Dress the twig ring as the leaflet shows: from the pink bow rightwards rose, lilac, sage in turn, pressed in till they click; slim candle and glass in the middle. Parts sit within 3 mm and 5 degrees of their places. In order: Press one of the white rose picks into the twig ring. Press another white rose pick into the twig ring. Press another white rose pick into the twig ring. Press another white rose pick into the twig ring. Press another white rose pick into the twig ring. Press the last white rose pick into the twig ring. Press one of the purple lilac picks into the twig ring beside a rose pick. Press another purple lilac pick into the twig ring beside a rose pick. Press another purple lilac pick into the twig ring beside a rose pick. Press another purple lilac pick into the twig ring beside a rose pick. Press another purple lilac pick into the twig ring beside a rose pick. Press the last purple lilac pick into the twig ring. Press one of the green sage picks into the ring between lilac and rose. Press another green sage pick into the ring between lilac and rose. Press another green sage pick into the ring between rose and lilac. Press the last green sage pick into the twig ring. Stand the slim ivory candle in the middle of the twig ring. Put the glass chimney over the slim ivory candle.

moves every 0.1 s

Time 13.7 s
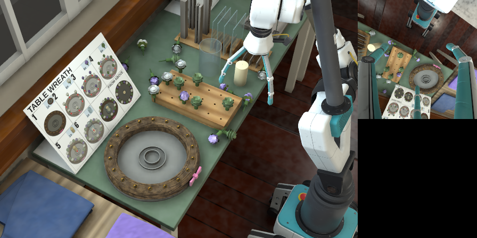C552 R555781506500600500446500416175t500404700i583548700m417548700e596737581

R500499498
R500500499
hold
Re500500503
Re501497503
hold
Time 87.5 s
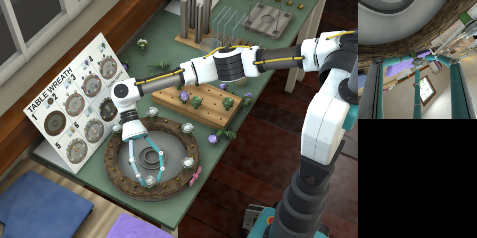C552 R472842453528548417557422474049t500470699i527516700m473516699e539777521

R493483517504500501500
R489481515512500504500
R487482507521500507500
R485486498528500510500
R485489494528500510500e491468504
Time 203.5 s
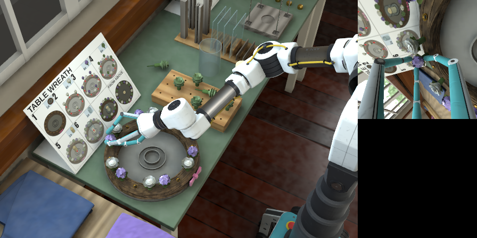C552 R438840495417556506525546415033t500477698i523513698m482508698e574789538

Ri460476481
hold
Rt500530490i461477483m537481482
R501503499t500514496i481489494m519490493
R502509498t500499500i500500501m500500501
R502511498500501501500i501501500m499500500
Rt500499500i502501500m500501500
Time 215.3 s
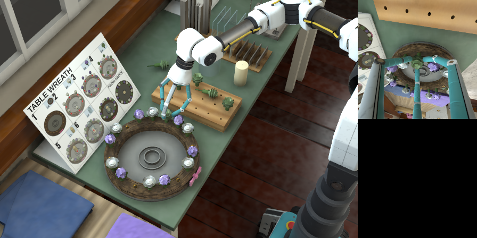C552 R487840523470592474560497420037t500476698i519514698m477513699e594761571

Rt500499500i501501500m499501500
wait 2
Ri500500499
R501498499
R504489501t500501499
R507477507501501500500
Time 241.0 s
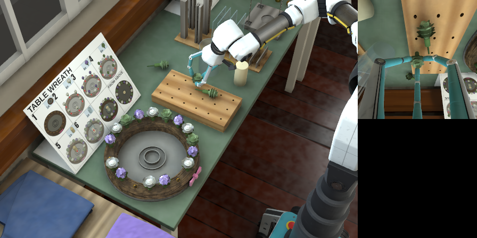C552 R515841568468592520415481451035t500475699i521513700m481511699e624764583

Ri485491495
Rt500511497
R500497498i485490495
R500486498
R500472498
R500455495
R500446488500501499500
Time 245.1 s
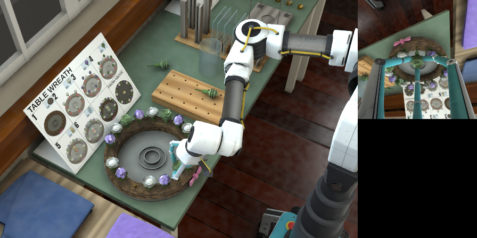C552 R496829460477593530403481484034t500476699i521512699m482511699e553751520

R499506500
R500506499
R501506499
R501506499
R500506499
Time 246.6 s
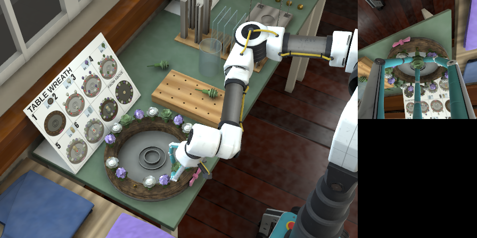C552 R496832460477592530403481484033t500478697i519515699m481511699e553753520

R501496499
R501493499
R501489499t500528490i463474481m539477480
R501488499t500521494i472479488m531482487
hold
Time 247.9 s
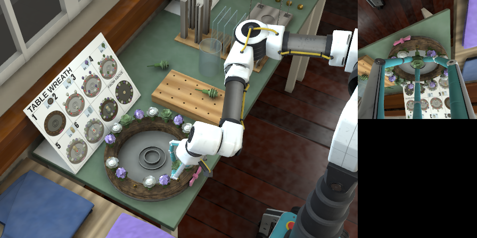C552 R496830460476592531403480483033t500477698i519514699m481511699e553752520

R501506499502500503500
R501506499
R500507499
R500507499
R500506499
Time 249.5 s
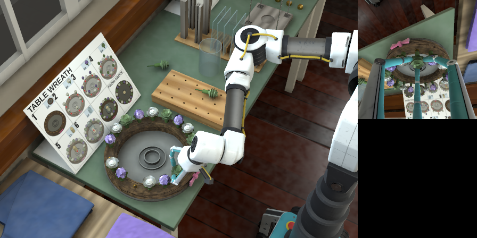C552 R496837460473591532404478483033t500477698i519514699m480511699e553756519

R501506499
R500506499
R500506499
R500506499
R501506499
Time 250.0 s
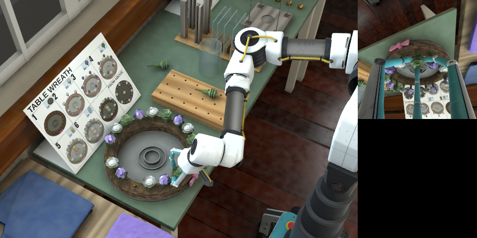C552 R496840460473591533404478483034t500477698i519514699m480511699e553757519

R501507499t500524492i470480487m531482487
R500509500t500528490i466478484m536479484
R500511500t500531488i462475481m540477480
R500512500500500499500t500533487i460473479m543475478
R500513499t500532488m544475477
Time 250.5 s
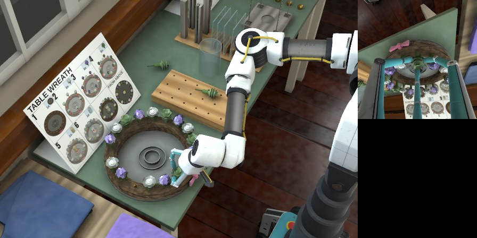C552 R496841460473590533404477483033t500479697i518516698m479512699e553758518

R499500499t500531489
R499499499
hold
Rm543476478
hold
hold
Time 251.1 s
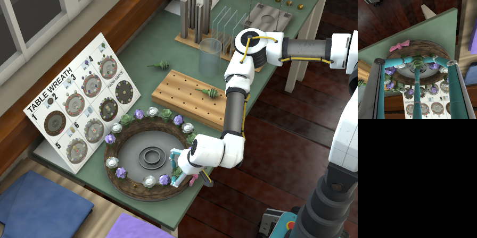C552 R496840460473591533404478483033t500478697i518515698m480511699e553758518

R500499499
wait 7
Rt500523492i471481487m531483487
R500500499t500507498i491494497m509495497
Rt500499500i501500500m499500500
Rt500499500i501501500m499501500
Rt500499500i501501500m499501500
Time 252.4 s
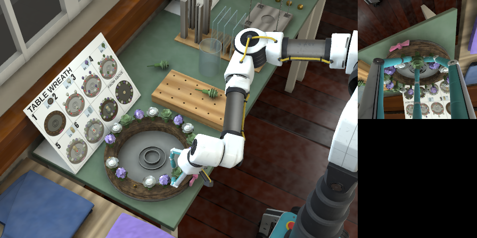C552 R496840460473591533404478483038t500475697i520516699m478511699e553758518

hold
hold
hold
R501497499
R504489497
R507479498499501501500
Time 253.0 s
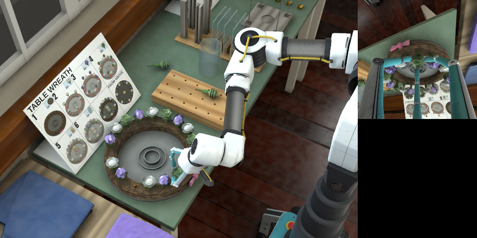C552 R497838460473591532404478483039t500475697i521516699m478512699e553758519

R512472507497507502500
R516471521494514504500t500497500i503501500m498501500
R520475539490521506500t500494501i506501500m494504500
R522480551488526508500i507501500e528501561
R524486560487528508500t500496502i505500501
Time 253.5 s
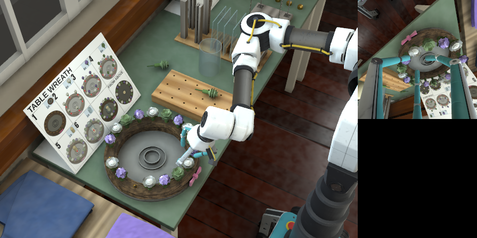C552 R504828473473592528406469512050t500469698i527517699m472516699e559756534

R525489564487528507500t500497501
R525493566487527506500
R525495566488526506500
R525497566489525505500e559508556
R525499566489525504500e563506551
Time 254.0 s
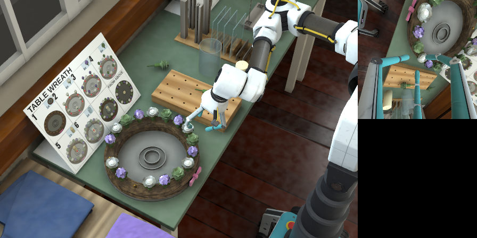C552 R516826503474595520422467554053t500467699i528517700m472516699e582761562

R525500567489525504500e566504546
R525502566489526504500e570505541
R525504566489526504500e571505535
R524506564489527503500e570503529
R523509562488527503500e568502523
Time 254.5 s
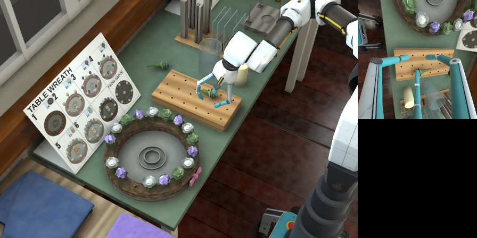C552 R527828532475596513453476585053t500467699i528517700m472516699e612763580

R521512558488526502500
R518514551490523502500m500501500
R513516541493518501500
R507518526496511501500
R501518513
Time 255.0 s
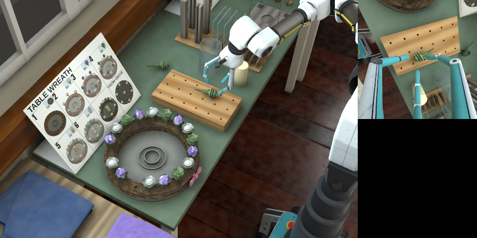C552 R533835551475597507479487597054t500467699i528517700m472517699e633764585

R499512505
hold
hold
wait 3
R500498498
R500498497
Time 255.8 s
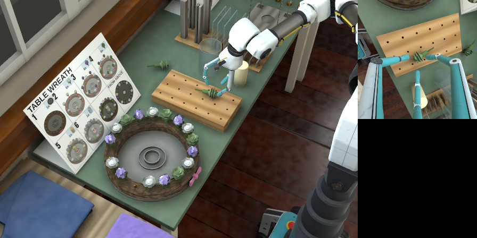C552 R533837552475597508480487597054t500467699i528517700m472517699e634765584

hold
hold
hold
R499506499500501500500
R498514500
R497520501500502500500
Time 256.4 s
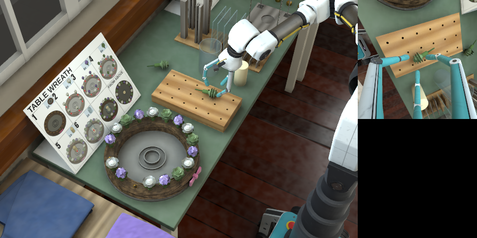C552 R532839552475597508480487597054t500467699i528517700m472517699e633767584

R496521501
R496518500
R497515499t500502500i498498499m502499500e498504498
R499509499t500504500i496497499m504498500
Rt500504500i496497500
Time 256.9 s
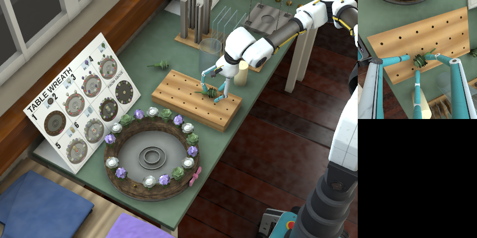C552 R531847552475597508482487598050t500469699i527516699m473516699e632770583

R500500499t500504500i501500500m503498500
Rt500504500m503498500
Rt500504500m503498500
Rt500504500m503498500
Rt500504500m503498500
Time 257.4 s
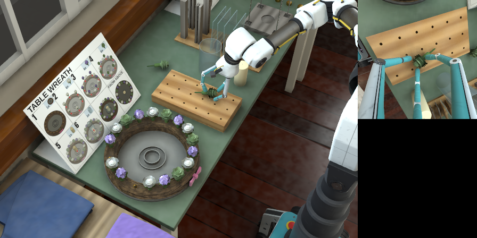C552 R531848553475597508482487598042t500475699i528516699m478513699e632770583

Rt500504500m503498500
Rt500504501i501500501m503498501
Rt500499500m503498500
Rm500499500
Rt500507498i491495498m508495497
Rt500509498i490495498m509495497
hold
Ri491495498
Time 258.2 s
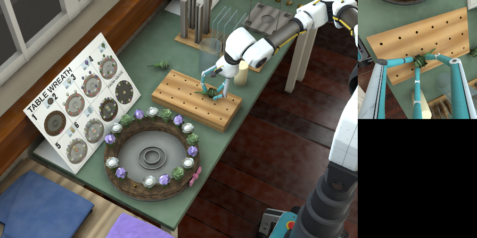C552 R531848552475596508482487597036t500480699i528516699m482510699e632770583

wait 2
R500498499
R501489498
R501480496501499499500
R497473492502492500500m509494497
R491473487504484502500t500508498i491494498m510493497
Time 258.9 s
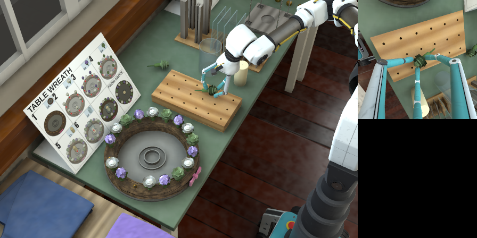C552 R531842552475596508479486597035t500480699i527516699m482511699e632768583

R483474482507472504500t500509498i489494498m512492496
R476477477510462505500t500510497i488493497m513492495e487489501
R470480474512457506500t500511497i486492497m514491495e484490500
R467482472514455507500t500512496i485491496m515490494e480491498
R466485471515456508500t500513496i483490496m516489494e480493497
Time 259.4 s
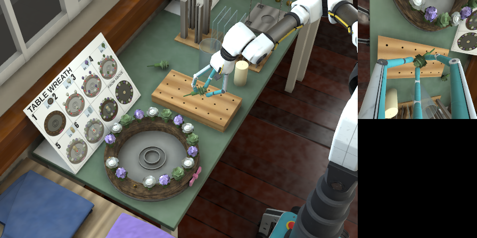C552 R519833542464593506434470569034t500481699i526515699m483510699e625764583

R464486471516457508500t500514495i482490495m518489493
R463487470517458508500t500515495i481489494m519488492
R461488469518459509500t500516495i479488494m521487492
R460489468519460509500t500513496i482489495m518488493
R460490468520461509500t500511497i485490495m516490494e470492490
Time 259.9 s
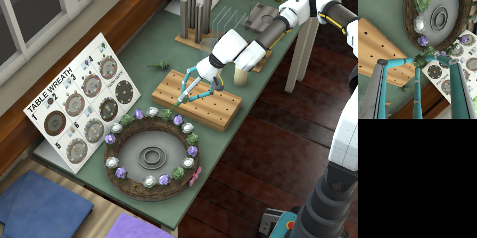C552 R501827529450587502413450507033t500482698i526516699m483510699e612761580

R459490467521462509500e467489488
R458491466521463510500
R458492466522464510500t500513496i482489495m518489493
R458492466523465510500t500511497i484491496m516490495
R458493466525466511500
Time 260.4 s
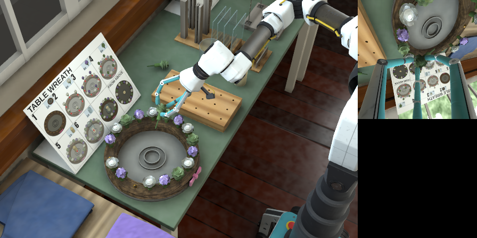C552 R482823515439579498435449444033t500481699i526515699m483510699e596757573

R458494466525466511500m516490494e467489480
R459495467526467511500i486491496m515491494e468488479
R459495467527467512500t500513496i483490495m517490493e468487477
R460497468529467512500t500514495i481489494m519488492
R460498468530468513500t500512496i483490495m517490494
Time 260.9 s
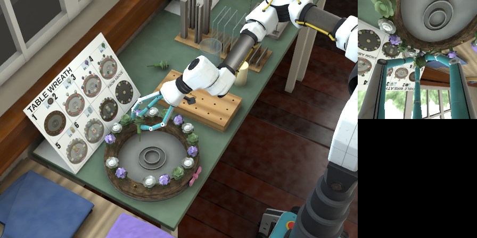C552 R462821501429570494482474405033t500481698i526515699m483510699e581752563

R461500469531469513500t500514495i481489494m519489492
R463502470532470514500t500516495i478487493m521487491
R465504471533471514500
R467507473532473514500
R472509477527478511500
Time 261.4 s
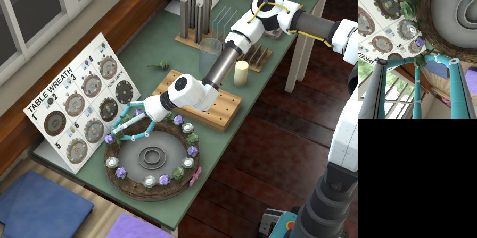C552 R444822488419558491528524407033t500481698i526515699m483510699e569750550

R478513481519485508500
R486516487511492505500t500513496i482490494m518489493
R492519493t500510497i485492496m514491495
R497513497
hold
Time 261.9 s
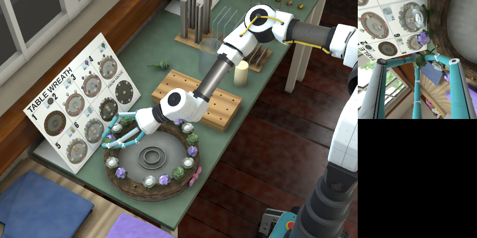C552 R437829483416554489538542417033t500481698i526516699m483510699e564756543

hold
hold
hold
R500500499t500513496i482489494m518490493
R501502498t500520494i473484491m526485489e499499498
R501504498t500521493i472484490m527484488e499501498
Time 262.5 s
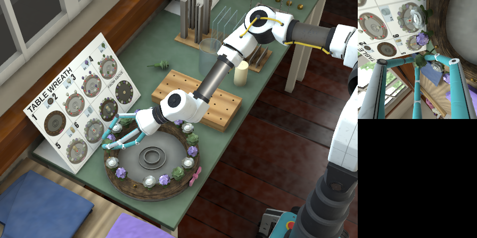C552 R438829483416554489537542417033t500482698i526515699m483510699e564757543

R501505498i472484490m527484488
R501506498
R500506498
R500506498
R500506499
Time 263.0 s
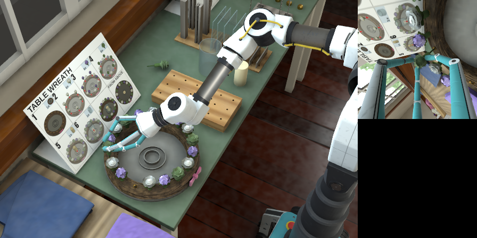C552 R438832482416554489537542417033t500482698i526516699m483510699e564759542

R501506499
R501506499
R501506499
R500506499
R500506498
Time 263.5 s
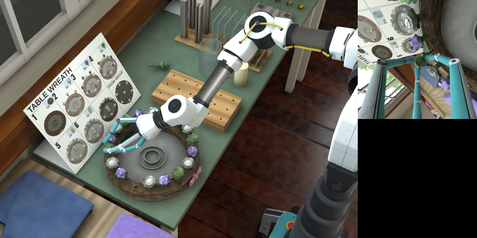C552 R438835483416554490537542417033t500482698i526516699m483510699e565761542

R500506498
R500506498
R501506499
R501506499
R501506499i472483490m528485488
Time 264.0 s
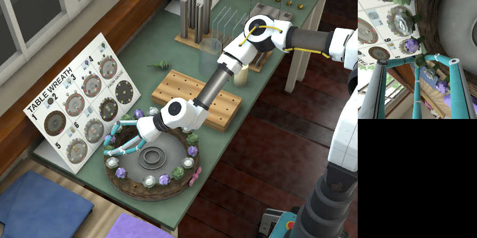C552 R438838483416554490537542417033t500482698i526516699m483510699e565764541

R500506499
R500506498
R501507498t500524492i468481488m532483485
R501509498t500527490i465479486m536481482
R500512498t500531488i462477484m540480480
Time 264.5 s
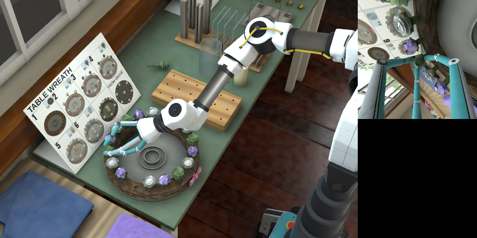C552 R438840483416553490537542417032t500481698i525515698m482508699e565766541

R500513498
Rt500532487i462478484m539480480
R500511499500500499500
R499500499
hold
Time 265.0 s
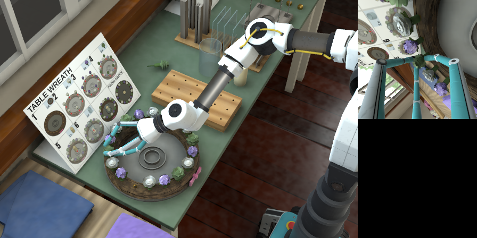C552 R437840483416553490537543418032t500481698i524515698m482508698e565766540

hold
hold
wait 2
R500499499t500531488m538479481
hold
hold
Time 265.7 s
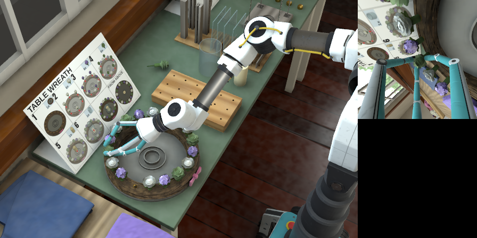C552 R437840483417554490538542417032t500481698i525515698m483508698e565765541

hold
R500499499500500500500i460477483
hold
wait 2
Rt500522493i471483490m528484488
R501501498t500506498i491495498m508495497
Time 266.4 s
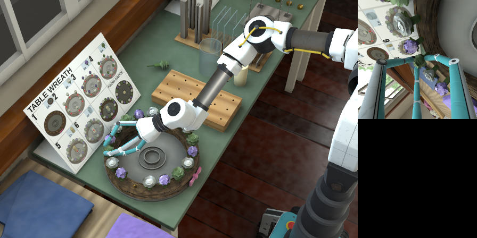C552 R437840483417554489538542418032t500481698i525515698m483508699e565765541

Rt500499500i501500500m499500500
R502502498t500499500i501501500m499501500
Rt500499500i502501500m499501500
Rt500499500i502502500m499501500
R501500499t500493500i505503500m494505500
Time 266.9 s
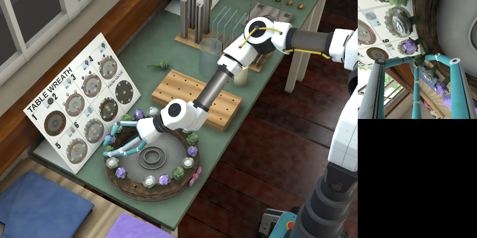C552 R438840483416554490538542417040t500476698i528517699m479510699e565766541

Rt500491500m492507500
Rt500491501i502500501
Rt500497501i499499501m497503501
Ri497498501
Rm501500500
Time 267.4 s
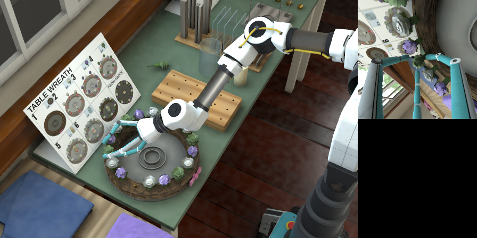C552 R438840483417554489538542417053t500468699i529517700m471516700e565766541

R502498499
R506494500
R512489502
R517484508496503499500
R520480516491507497500t500498500i501500500m498501500
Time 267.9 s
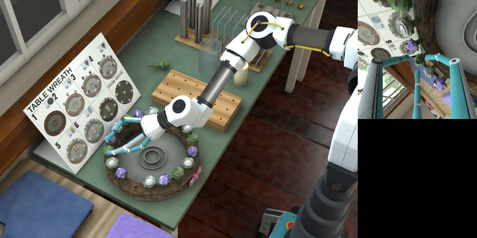C552 R442836485417554490536540416051t500468699i528516700m473516699e567763544

R521479525483513493500
R520478533476519489500t500499500
R519480539472523487500
R518482543471526486500e522482528
R518485546471527487500e522483526
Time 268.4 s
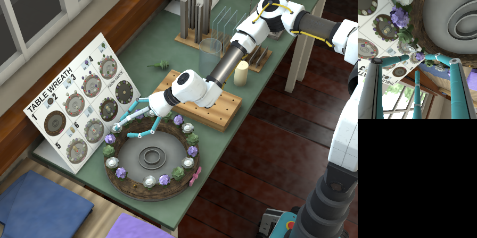C552 R451829501424564492510500400054t500467699i529516700m471517699e576757557

R517487547472528487500
R518490549473528488500
R517491549474529488500
R518494551476529488500
R518496552477529488500
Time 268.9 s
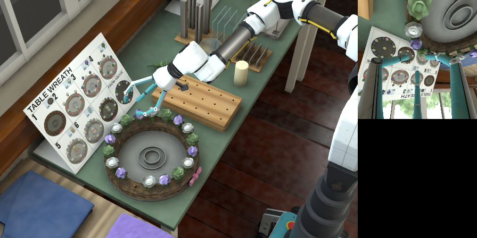C552 R460826524434575495464463415054t500467699i529516700m471517699e586752568

R519498553478530489500e521493516
R519499554479530490500e521494515
R518500554480531490500e517495512
R518501554481531490500
R518503554482532490500
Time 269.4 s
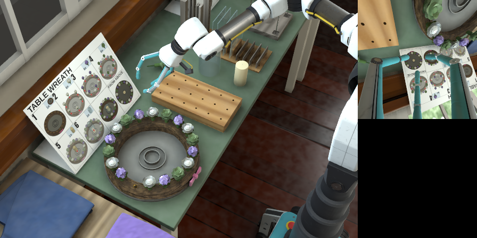C552 R468827546443582498429450451054t500467699i529516700m471517699e595750574

R519504553483532491500
R519506553483533491500e511500506
R518508552484533491500e508500504
R517509551485534491500e502501501
R517511550486535491500e498504499
